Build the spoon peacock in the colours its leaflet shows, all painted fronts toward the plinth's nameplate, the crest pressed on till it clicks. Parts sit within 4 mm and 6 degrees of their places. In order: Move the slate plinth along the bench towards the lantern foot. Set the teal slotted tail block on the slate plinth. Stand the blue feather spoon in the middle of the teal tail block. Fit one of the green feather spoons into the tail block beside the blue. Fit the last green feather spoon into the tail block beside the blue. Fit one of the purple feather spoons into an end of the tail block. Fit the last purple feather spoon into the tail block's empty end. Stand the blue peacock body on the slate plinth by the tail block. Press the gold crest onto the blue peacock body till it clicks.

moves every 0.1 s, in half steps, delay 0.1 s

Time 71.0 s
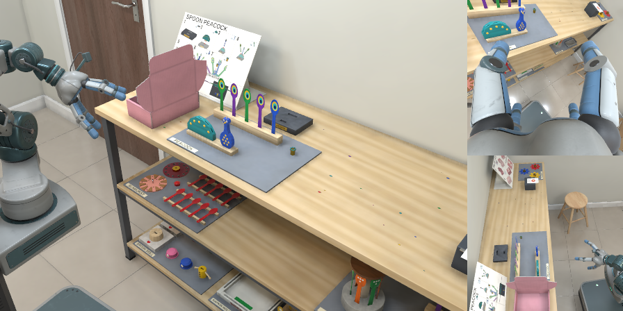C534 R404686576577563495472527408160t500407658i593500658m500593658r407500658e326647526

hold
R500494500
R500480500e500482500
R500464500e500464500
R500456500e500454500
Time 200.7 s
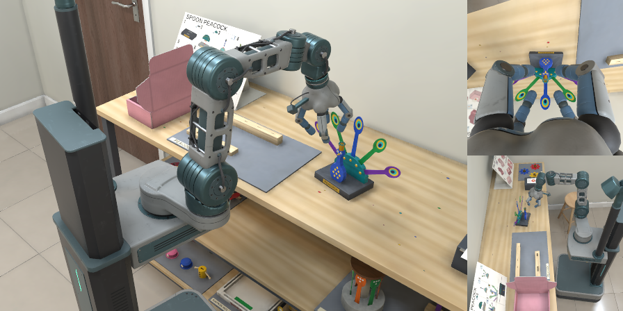C534 R559687554526595517512479597059t500461657i539500657m500539657r461500657e488621502

R460476470510498487500
R477486484505498494500
hold
R499498499500500500500
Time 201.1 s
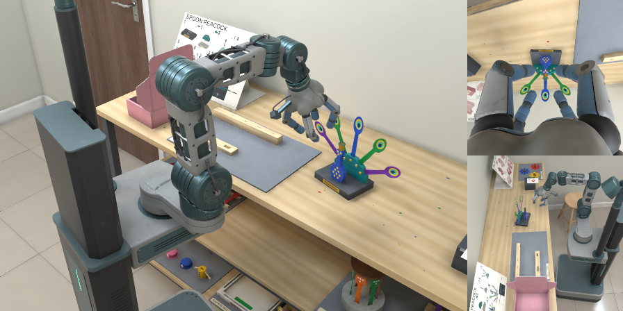C534 R552682549535591524509472595059t500461657i539500657m500539657r461500657e473621489

hold
hold
hold
hold
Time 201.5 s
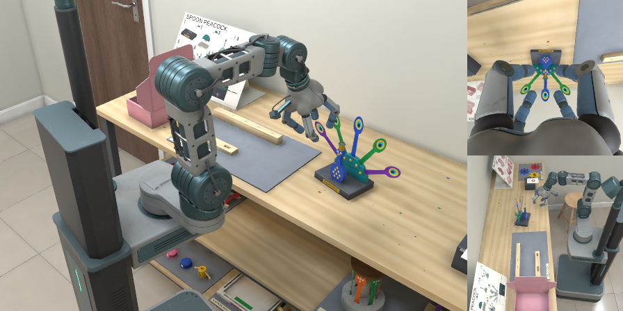C534 R552682548535591524509472596059t500461657i539500657m500539657r461500657e473621489

hold
hold
hold
hold
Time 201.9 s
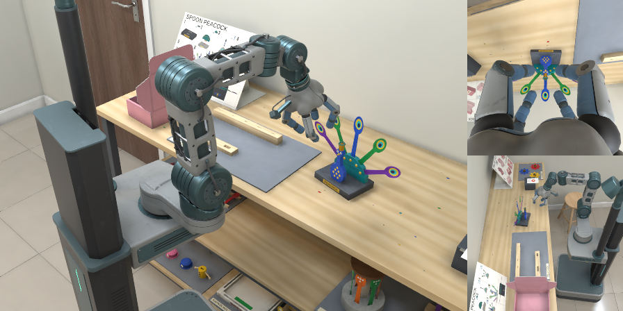C534 R552682549534591524509472596059t500461657i539500657m500539657r461500657e473621489

hold
hold
hold
hold
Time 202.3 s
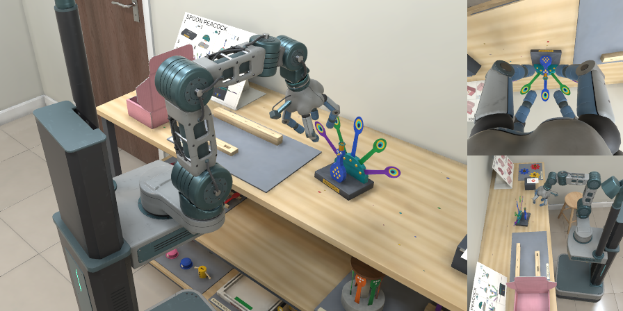C534 R552682549534591524509472596059t500461657i539500657m500539657r461500657e473621489

done
